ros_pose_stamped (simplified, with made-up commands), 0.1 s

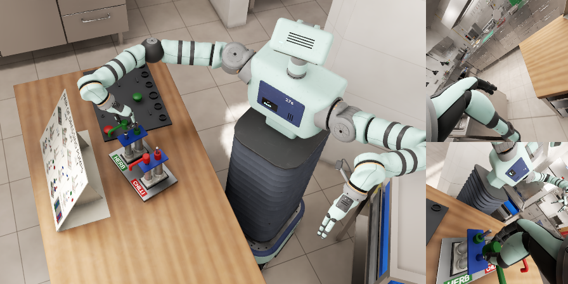R 466 -408 218, 1 1 -100, -49 87 0, 18, tips 13 22 104, 17 53 105, 3 53 105. L 418 375 366, 0 0 -100, -100 0 0, 81, tips 13 10 103, 18 -89 104, 3 -90 105. Base. Camera 1137 425 1544, -49 -33 -81, -62 78 6
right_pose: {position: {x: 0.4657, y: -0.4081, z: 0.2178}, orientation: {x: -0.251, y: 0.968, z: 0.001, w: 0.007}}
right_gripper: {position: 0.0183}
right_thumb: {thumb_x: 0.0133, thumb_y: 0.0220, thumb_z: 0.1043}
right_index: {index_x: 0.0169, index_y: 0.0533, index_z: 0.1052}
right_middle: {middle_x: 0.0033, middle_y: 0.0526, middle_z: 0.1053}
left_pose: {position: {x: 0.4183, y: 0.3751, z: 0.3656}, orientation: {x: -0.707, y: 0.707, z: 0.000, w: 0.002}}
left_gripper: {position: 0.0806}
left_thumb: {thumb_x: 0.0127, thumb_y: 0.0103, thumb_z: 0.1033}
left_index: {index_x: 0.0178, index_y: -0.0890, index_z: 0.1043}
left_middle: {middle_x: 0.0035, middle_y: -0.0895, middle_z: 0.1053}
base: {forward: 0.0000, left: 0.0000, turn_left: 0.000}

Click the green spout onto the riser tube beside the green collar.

right_pose: {position: {x: 0.4748, y: -0.4010, z: 0.2053}, orientation: {x: -0.225, y: 0.974, z: 0.001, w: 0.010}}
right_gripper: {position: 0.0037}
right_thumb: {thumb_x: 0.0133, thumb_y: 0.0420, thumb_z: 0.0974}
right_index: {index_x: 0.0166, index_y: 0.0395, index_z: 0.1001}
right_middle: {middle_x: 0.0039, middle_y: 0.0448, middle_z: 0.1023}
left_pose: {position: {x: 0.4180, y: 0.3748, z: 0.3659}, orientation: {x: -0.707, y: 0.707, z: -0.001, w: 0.002}}
